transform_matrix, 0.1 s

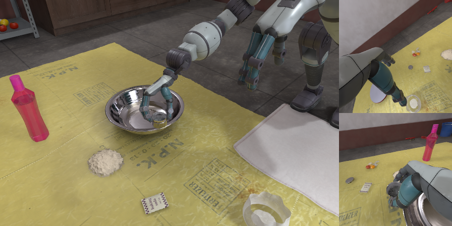R 829 -395 183, 30 50 -81, 86 -51 1, 54, tips 21 20 153, 30 94 155, 5 94 154. L 832 -15 541, 0 0 -100, -100 0 0, 119, tips 21 14 152, 30 -130 154, 6 -130 154. Camera 1333 205 802, -54 -58 -61, -73 69 0
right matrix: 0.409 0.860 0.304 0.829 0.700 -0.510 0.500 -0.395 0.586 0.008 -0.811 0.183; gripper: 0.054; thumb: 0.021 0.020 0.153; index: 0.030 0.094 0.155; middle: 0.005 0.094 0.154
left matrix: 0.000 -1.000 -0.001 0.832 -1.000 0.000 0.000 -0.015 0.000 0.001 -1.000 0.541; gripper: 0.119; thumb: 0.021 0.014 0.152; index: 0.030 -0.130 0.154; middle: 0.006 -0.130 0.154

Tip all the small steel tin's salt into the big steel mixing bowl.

right matrix: 0.410 0.860 0.304 0.812 0.698 -0.510 0.502 -0.449 0.587 0.006 -0.810 0.185; gripper: 0.039; thumb: 0.023 0.038 0.150; index: 0.029 0.081 0.152; middle: 0.006 0.086 0.152
left matrix: 0.000 -1.000 0.000 0.832 -1.000 0.000 0.000 -0.015 0.000 0.000 -1.000 0.541
